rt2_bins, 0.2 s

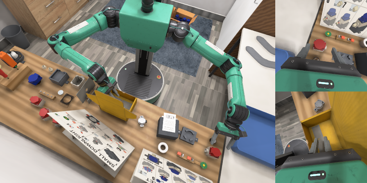R 591 -48 120, 15 51 -85, 94 -34 -4, 20. L 711 600 117, 65 -3 -76, -5 -100 0, 78. Base. Camera 965 154 964, -47 -8 -88, -26 97 5

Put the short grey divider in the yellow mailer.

0 120 112 132 120 136 101 208 128 128 128 128 128 128 75 128 128 128
